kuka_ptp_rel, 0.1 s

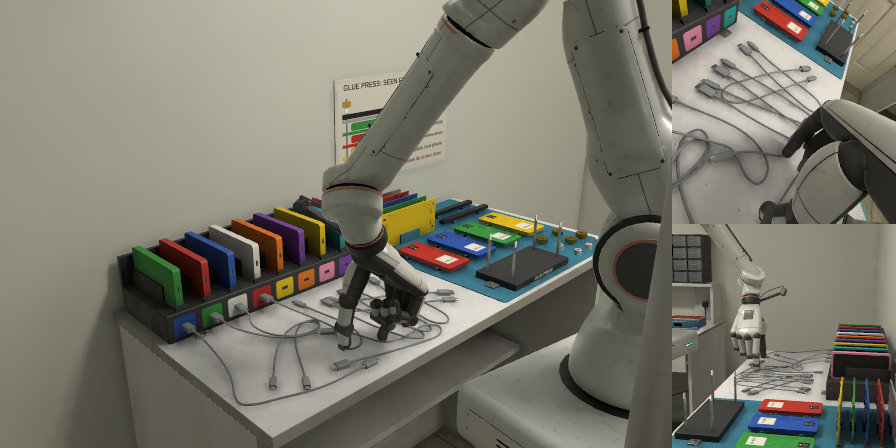R joints -30 14 131 -49 53 127, 458 130 30, 7 24 -97, 16 -96 -22, 46, tips 21 20 175, 21 113 177, 9 62 105, -14 57 94, -30 56 84. Torso joints 518. Base. Camera -317 684 572, 79 -51 -34, -55 -84 -2

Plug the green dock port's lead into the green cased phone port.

GRIP(46.4)
